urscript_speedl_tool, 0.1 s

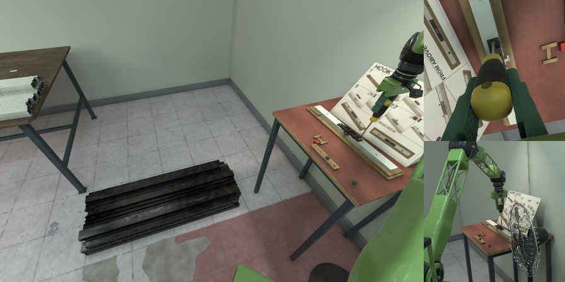R 676 474 647, 0 100 0, -96 0 -29, 31. Camera 1519, 0 71 71, 100 0 0

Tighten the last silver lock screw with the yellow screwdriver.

speedl(in_tool([0.001, 0.008, 0.005, 0.01, 0.00, -1.55]), a=5)
rq_move(254)
